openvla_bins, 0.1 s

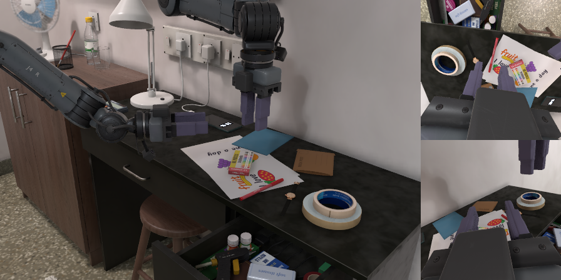R -21 -41 980, 99 -5 10, 11 41 -90, 50. L 94 -40 880, 0 91 42, -63 -32 70, 30. Base. Camera 660, 0 -91 -41

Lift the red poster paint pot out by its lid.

128 128 128 128 128 128 134 128 128 128 128 128 128 81 130 108 131
